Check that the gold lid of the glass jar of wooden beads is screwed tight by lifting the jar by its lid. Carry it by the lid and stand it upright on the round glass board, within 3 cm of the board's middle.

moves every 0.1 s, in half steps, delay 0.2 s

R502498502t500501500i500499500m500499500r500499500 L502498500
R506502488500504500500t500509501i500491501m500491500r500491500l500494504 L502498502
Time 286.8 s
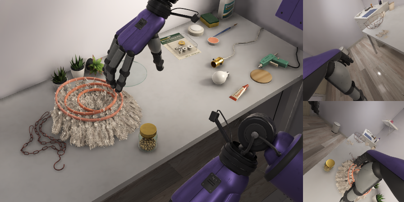C542 R496746556500600500420500440168t526481716i537682718m507683719r478684713l451681680e591625670 L529751400500600500579500561168t526518716i537318718m507317719r478316713l451319680e657708356

R512510470500514500500t500513501i500486501m500488500r500488500l500491505
R516518450500518500500t500515501i500487500m500488500r500488500l500493503
R519522438502520502500t500513500i500489500m500488500r500488500l501496502
R519522436500518502500t500513500i500488500m500488500r500488500l501495502
R514514456498512502500t500513500i500488500m500488500r500488500l500498501
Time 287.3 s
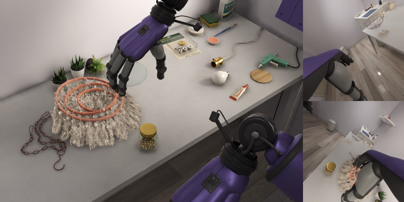C542 R498749548501600500414501449144t526497718i537666719m507670719r478670713l451672685e585629669 L530751400500600500579500561168t526518716i537318718m507317719r478316713l451319680e657708356

R510506478498504500500t500513500i500488500m500488500r500488500l500496502
R508502488498500500500t500512500i500488500m500488500r500488500l500493503
R506504490498500500500t500508500i500495500m500488500r500489500l500495502
R506504490498502500500t500502500i500495500m500495500r500495500l500493503
R506504490500502500500t500498500i500499500m500501500r500496500l500490503
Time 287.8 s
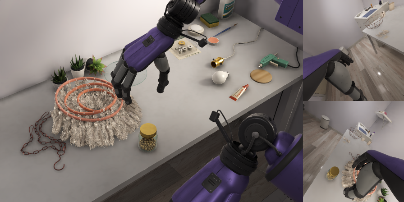C542 R500752538500600501409500458105t526517718i537647719m507649719r478650713l452664688e573645667 L530751400500600500579500561168t526518716i537318718m507317719r478316713l451319680e657708356

R508502492500504500500t500506500i500494500m500499500r500498500l501485502
R508504490t500502500i500499500m500497500l500494501
R506504490500502502500t500509500i500495500l500496500e460626494
R506504496500502502500t500498500i500501500e464636492
R506504502500504500500t500498500e468650492
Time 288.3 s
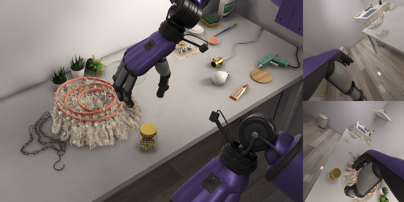C542 R501754534500600500408500462096t527522718i537642719m507644719r478644713l452651691e568654666 L530751400500600500579500561168t526518716i537318718m507317719r478316713l451319680e657708356

R504502502500504500500
R526550508508502494500e470784464
R510512494500504500500e474800452
R504504480496508500500e475772436
R506500470496512500500
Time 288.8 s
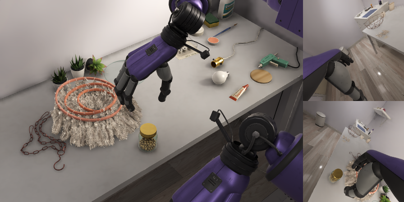C542 R503757532501600502406502466096t526521718i537643719m507643719r478644713l452648691e563676665 L530751400500600500579500561168t526518716i537318718m507317719r478316713l451319680e657708356

R516514458500510500500
R512518458502510502500
R510522460502508500500
R512524460500506498500
R510518468500504500500
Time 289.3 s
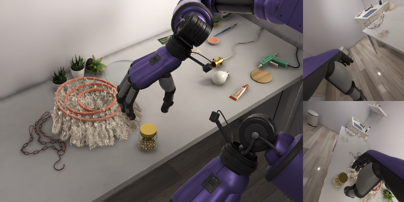C542 R504760522499600500403499476097t526521718i537643719m507643719r478644713l452648691e557718651 L529752400500600500579500561168t526518716i537318718m507317719r478316713l451319680e657708356

R506508486
hold
hold
hold
hold
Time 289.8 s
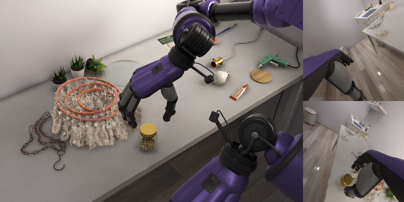C542 R506763516499600501402499479097t527521718i537643719m507643719r478644713l452648691e554728640 L529751400500600500579500561168t526518716i537318718m507317719r478316713l451319680e657708356

hold
R504496504
hold
hold
hold
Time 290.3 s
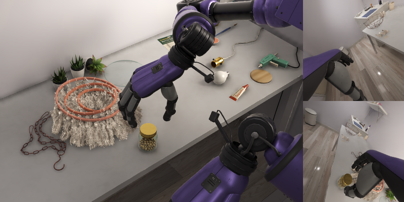C542 R506763516499600500402500479097t527521718i537643719m507643719r478644713l452648691e554727641 L529752400500600500579500561168t526518716i537318718m507317719r478316713l451319680e657708356

R500520502t500505500i500495500m500495500r500495500l500497500
R498542502
R498556502t500505500i500495500m500495500r500495500l500497500
R500554504t500504500i500495500m500495500r500495500l500497500
R502542504t500504500i500495500m500495500r500495500l500497500
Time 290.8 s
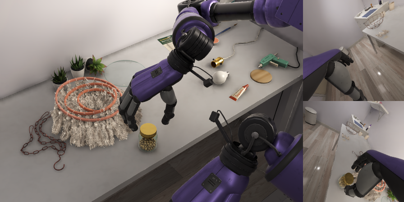C542 R505769516500600501402500479088t527525718i537639719m507639719r478640713l452645691e555729642 L529751400500600500579500561168t526518716i537318718m507317719r478316713l451319680e657708356

R502528504t500504500i500495500m500495500r500495500l500497500
R502514504t499504500i500495500m500495500r500495500l500497500
R502504502t499504500i500495500m500495500r500495500l500497500
Rt500504500i500495500m500495500r500495500l500497500
R502498502t500504500i500495500m500495500r500495500l500497500
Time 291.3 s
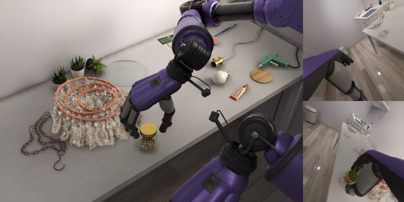C542 R505778517500600500402500479075t526530718i536631719m507631719r478632713l452640691e558731644 L529751400500600500579500561168t526518716i537318718m507317719r478316713l451319680e657708356

Rt500504500i500495500m500495500r500495500l500497500
Rt500504500i500495500m500495500r500495500l500497500
Rt500504500i500495500m500495500r500495500l500497500
Rt500504500i501500500m500495500r500495500l500497500
Rt500504500i500502500m500495500r500495500l500497500
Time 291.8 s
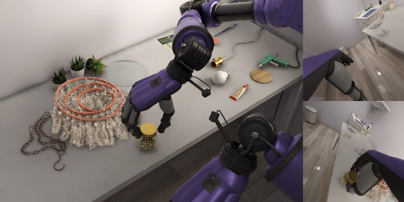C542 R505778516500600500402500479061t526536718i536624720m507623719r478624713l452635691e558731644 L529752400500600500579500561168t526518716i537318718m507317719r478316713l451319680e657708356

Rt500505500i500502500m500495500r500495500l500496500
Rt499500500i500499500m500499500r500496500l500496500
Rt500513497i500492498m500497498l500488500
Rt502526494i500485497m500493497
Rt503536490i499481496m500489496
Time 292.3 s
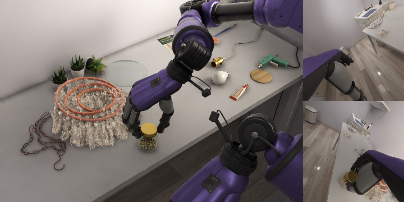C542 R505778516499600500402500479056t526540718i537623720m507620720r478617713l452629691e558731644 L529751400500600500579500561168t526518716i537318718m507317719r478316713l451319680e657708356

Ri499482496
Ri499480495m501487496r500499500l500498500
Rm501486496
hold
hold
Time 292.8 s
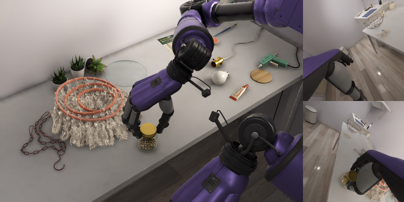C542 R505778516500600500402500479050t527544717i537622719m507620719r478616713l452619691e558731644 L529751400500600500579500561168t526518716i537318718m507317719r478316713l451319680e657708356

hold
hold
R500496502
hold
R502496502
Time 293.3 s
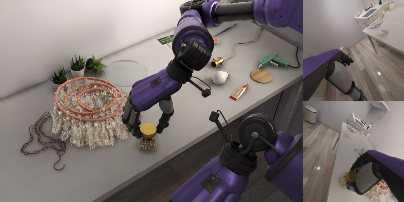C542 R505778516500600500402500479050t527544717i537622719m507620720r478615713l452619691e558731644 L529751400500600500579500561168t526518716i537318718m507317719r478316713l451319680e657708356

hold
hold
R502488504
R502480504
R500470502
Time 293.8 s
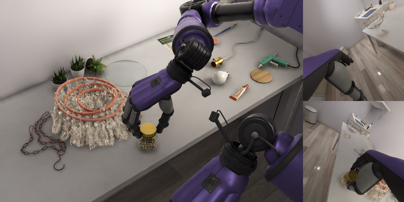C542 R505777516500600500402500479050t527544717i537622719m507620720r478615713l452619691e558731644 L529752400500600500579500561168t526518716i537318718m507317719r478316713l451319680e657708356

R502462502
R502448502t501532491
R500438502
R502444502500500498500
R502456502e476502470
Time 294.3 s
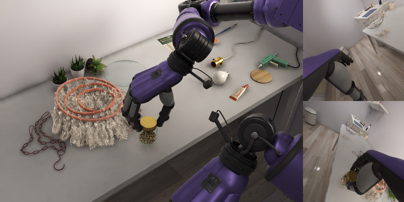C542 R505767517499600500402499479050t527544717i537622719m507620720r478615713l452618691e556729643 L529752400500600500579500561168t526518716i537318718m507317719r478316713l451319680e657708356

R500474502
hold
hold
hold
hold
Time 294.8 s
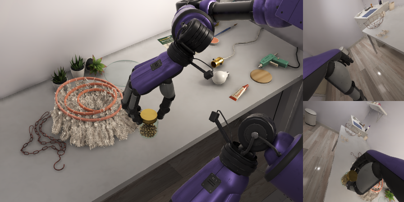C542 R505760516500600500402500479050t527544717i537622719m507620720r478615713l452618691e553727640 L529751400500600500579500561168t526518716i537318718m507317719r478316713l451319680e657708356

hold
R498498522
R494498544
R491496556
R491496556
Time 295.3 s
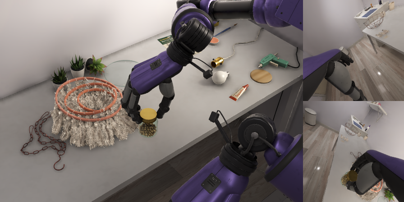C542 R504760519500600500402500479050t527544717i537622719m507620720r478615713l452618691e554725642 L529752400500600500579500561168t526518716i537318718m507317719r478316713l451319680e657708356

R491498556
R491498556
R494496552
R498498542
R500500536e504520496
